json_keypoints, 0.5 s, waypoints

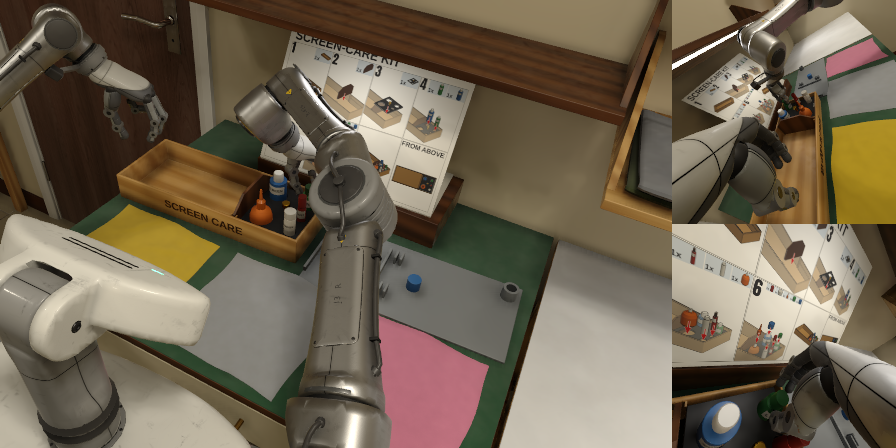R 744 78 98, 2 -2 -100, 70 -71 3, 34, tips 15 26 134, 26 76 136, 7 76 135, -11 43 71. L 621 411 190, -1 0 -100, -50 86 0, 35, tips 14 -25 134, 25 -76 135, 7 -76 135, -11 -43 71. Base. Camera -114 -281 800, 72 24 -65, 39 -92 9
{"right": {"points": [741.6, 80.5, 218.3, 724.8, 97.3, 97.6, 762.6, 59.1, 99.0], "thumb": [14.5, 25.8, 134.0], "index": [25.7, 75.5, 135.7], "middle": [7.0, 75.8, 135.3], "ring": [-10.8, 43.2, 71.2]}, "left": {"points": [621.7, 411.5, 309.7, 607.2, 434.8, 189.7, 634.9, 387.2, 189.7], "thumb": [14.4, -25.1, 134.4], "index": [25.4, -76.4, 135.5], "middle": [6.9, -76.4, 135.4], "ring": [-10.7, -43.5, 71.3]}, "base": [0.0, 0.0, 0.000]}

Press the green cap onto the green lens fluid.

{"right": {"points": [741.5, 80.5, 218.2, 728.3, 93.9, 97.7, 759.2, 62.6, 98.8], "thumb": [15.5, 29.8, 134.0], "index": [25.7, 69.5, 135.7], "middle": [7.0, 70.8, 135.3], "ring": [-10.8, 43.2, 71.3]}, "left": {"points": [621.5, 411.6, 309.9, 606.9, 434.9, 189.9, 634.7, 387.2, 189.9], "thumb": [14.1, -24.9, 134.4], "index": [25.7, -76.7, 135.4], "middle": [7.1, -76.4, 135.5], "ring": [-10.8, -43.5, 70.6]}, "base": [-0.4, 0.1, 0.000]}
